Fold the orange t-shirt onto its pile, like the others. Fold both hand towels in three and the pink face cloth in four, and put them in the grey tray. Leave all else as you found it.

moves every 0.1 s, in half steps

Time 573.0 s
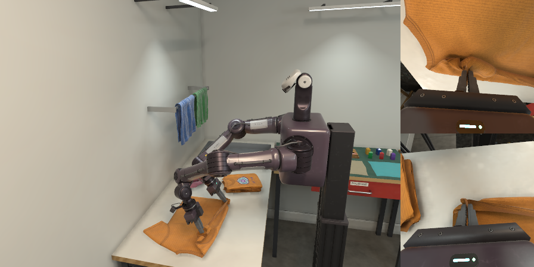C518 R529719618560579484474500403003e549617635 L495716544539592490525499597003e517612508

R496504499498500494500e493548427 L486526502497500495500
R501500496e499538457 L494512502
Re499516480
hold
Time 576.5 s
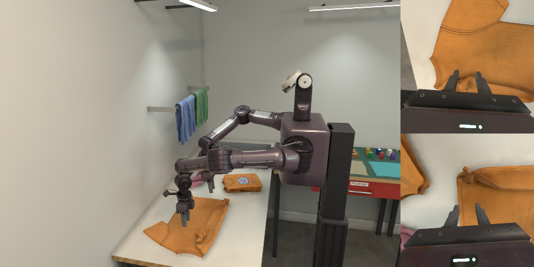C518 R510705626510599497475500403037e560602660 L476704549499600500526500596039e517603496

R471466514506500523500 L473466509505500517500
R480474510504500515503 L483476505503500512500e501486498
R489486505502500508500 L490486503502500508500e501490502
hold
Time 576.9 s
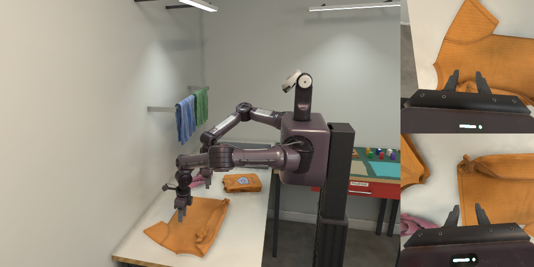C518 R506700628500600500475500403040e563599663 L472700550491600502526500597039e518599494

L502498499
hold
hold
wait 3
R500498500 L500500500
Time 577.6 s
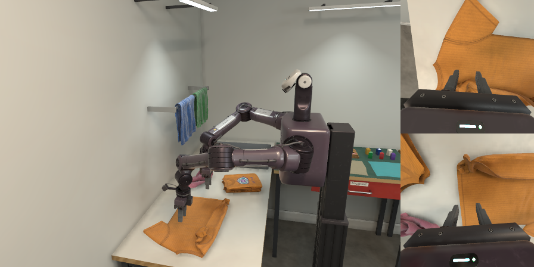C518 R505700628501600500475500403040e563599663 L472700550491600503526500597039e518599494

hold
hold
hold
R517508493499500498500 L519506493499500496503
R536518488498500494500 L536516486498500492508
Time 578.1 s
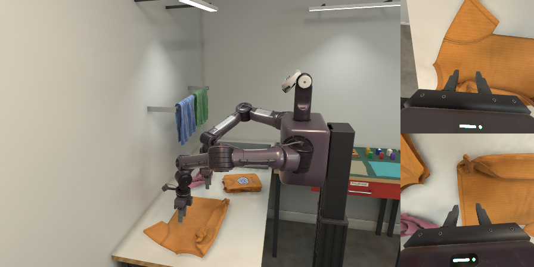C518 R506701627501600500475500403040e563599663 L473701550492600502526500597039e518600494

R555528481497500490500e501512504 L553526480497498490500
R568536475497502488500e501516504 L566532476496500486514
R573540472496502486500e501526504 L574536474496500485500
R572540474496500485500e501526502 L572534474496500486504e501520487
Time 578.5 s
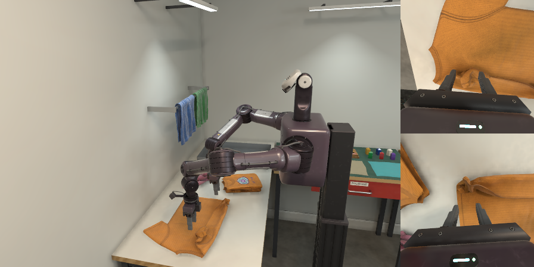C518 R520709622510600497474500403040e564603664 L486708545502600500526500597053e519603489

R559532480497500488500e498522499 L558528478497500488500e503512495
R541522485498500492500e498518499 L540520487497500490500
R523512492e496512499 L523510492
Re497504497
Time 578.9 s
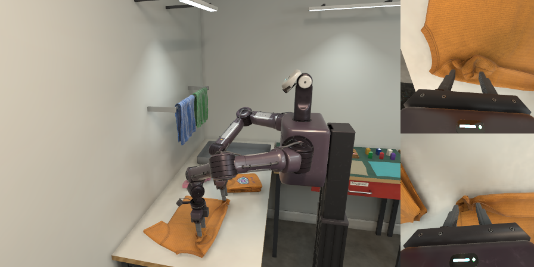C518 R529714619516599496474500403040e564607665 L495713542509600498526500597056e519605487

L502498499
hold
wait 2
R504502499 L504502501
R508506498 L506508500500500500497
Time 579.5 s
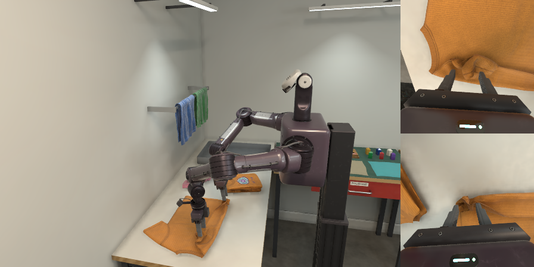C518 R529715619516599496474500403040e564607665 L495713542509600498526500597056e519605487

R512512497 L508514500
R511516495 L511518501
R511518495498500499500 L511520503
R511516495498500499497 L511518501
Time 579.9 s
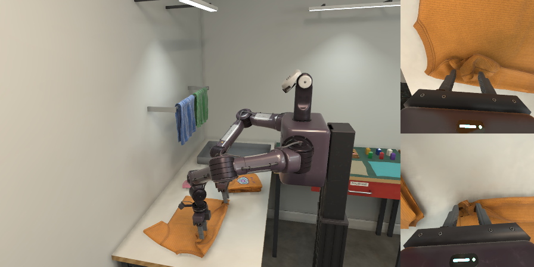C518 R531719618517598495474499403040e564609665 L497718542509600498526500597053e519607488

R510512497 L511514501501500502497
R508508498 L508510500
hold
R502500499 L502500499
